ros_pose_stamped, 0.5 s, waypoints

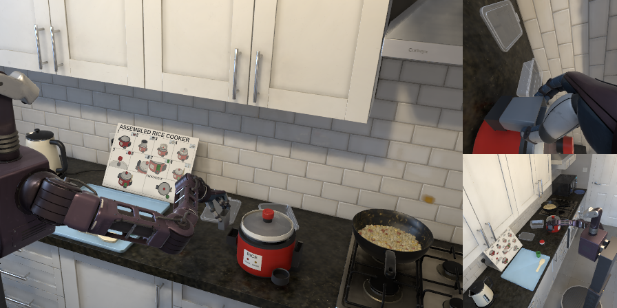R 651 -233 180, 21 -52 -82, 96 26 9, 46, tips 14 9 104, 20 68 105, 6 68 105, -8 36 47, -18 35 42. Base. Camera -451 -1000 991, 76 52 -40, 58 -81 5
pose: {position: {x: 0.6512, y: -0.2331, z: 0.1796}, orientation: {x: 0.592, y: 0.749, z: -0.146, w: 0.258}}
gripper: {position: 0.0460}
thumb: {thumb_x: 0.0141, thumb_y: 0.0095, thumb_z: 0.1045}
index: {index_x: 0.0200, index_y: 0.0678, index_z: 0.1055}
middle: {middle_x: 0.0058, middle_y: 0.0683, middle_z: 0.1049}
ring: {ring_x: -0.0083, ring_y: 0.0360, ring_z: 0.0468}
little: {little_x: -0.0184, little_y: 0.0349, little_z: 0.0424}
base: {forward: 0.0000, left: 0.0000, turn_left: 0.000}

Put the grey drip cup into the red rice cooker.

pose: {position: {x: 0.6791, y: -0.2483, z: 0.1709}, orientation: {x: 0.589, y: 0.752, z: -0.144, w: 0.260}}
gripper: {position: 0.0313}
thumb: {thumb_x: 0.0150, thumb_y: 0.0255, thumb_z: 0.1025}
index: {index_x: 0.0194, index_y: 0.0607, index_z: 0.1043}
middle: {middle_x: 0.0054, middle_y: 0.0613, middle_z: 0.1036}
ring: {ring_x: -0.0083, ring_y: 0.0362, ring_z: 0.0468}
little: {little_x: -0.0180, little_y: 0.0349, little_z: 0.0429}
base: {forward: 0.0001, left: -0.0006, turn_left: 0.000}
